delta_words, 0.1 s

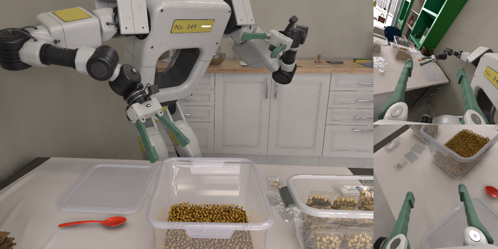R -52 350 907, 54 75 -38, -61 4 -79, 124. L 267 80 1270, -70 7 -71, -67 -42 61, 124. Camera 482, 0 29 96, 100 1 0

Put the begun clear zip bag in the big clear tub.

R right 40 down 28 away 5 tipnear 3 cw 5 tipright 3 close 8 L right 0 tipaway 0
